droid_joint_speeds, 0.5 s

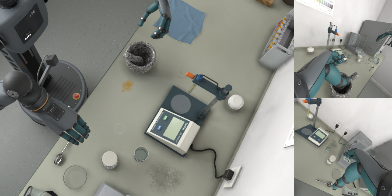R joints 120 44 -68 75 -100 105 -152, 490 -242 329, 0 0 -100, 100 0 0, 96, tips 15 -12 123, 21 106 124, 4 106 125, -13 107 122, -28 104 102. L joints 77 62 -53 72 135 -70 3, 500 215 227, -18 -82 -54, -93 32 -19, 57, tips 15 -11 124, 21 -82 125, 4 -83 125, -13 -83 122, -28 -86 110. Torso joints 699. Camera 717 -351 1205, -8 32 -94, 85 51 10

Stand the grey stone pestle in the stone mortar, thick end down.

done
